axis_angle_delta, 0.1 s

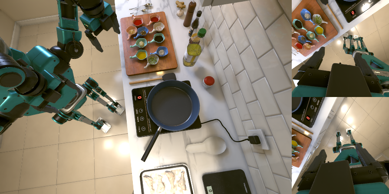R 280 45 366, 0 0 -100, 0 -100 0, 94. L 255 321 386, 0 0 -100, 0 -100 0, 94. Camera 615 127 812, -22 20 -96, 80 60 -6

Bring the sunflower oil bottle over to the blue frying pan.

stay
